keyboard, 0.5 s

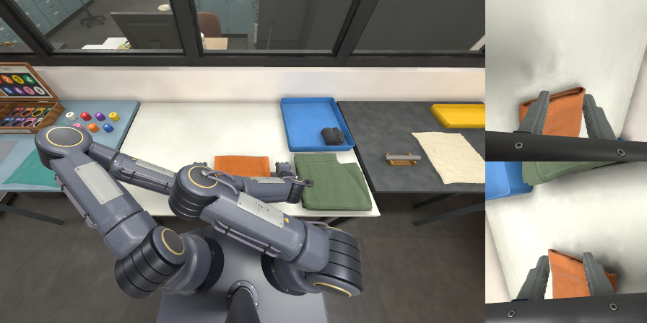R 155 667 371, 0 71 71, 0 71 -71, 40. L -164 665 369, 0 71 71, -1 -71 71, 40. Base. Head 0 58. Camera 1515, 0 85 53, 100 0 0

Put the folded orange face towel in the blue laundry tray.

R> r4 w1 L> r4 w2 k2 q1 l1
